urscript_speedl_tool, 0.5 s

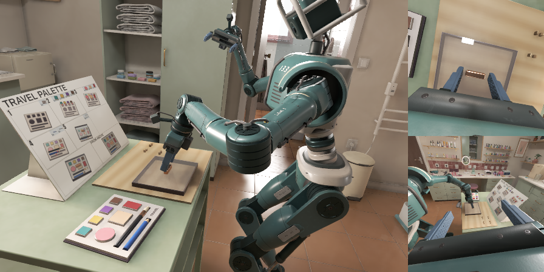R 66 47 1199, -36 24 -90, -91 -29 29, 110. L -85 404 765, -30 95 6, 20 0 98, 57. Base. Camera 460, 3 37 93, 100 -8 0

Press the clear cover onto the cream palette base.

speedl(in_tool([0.000, 0.000, 0.000, 0.00, 0.00, 0.00]), a=5) # right
rq_move(0) # right
speedl(in_tool([-0.007, 0.000, 0.023, 0.00, 0.00, 0.00]), a=5) # left
rq_move(124) # left
set_base([0.000, 0.000, 0.000])
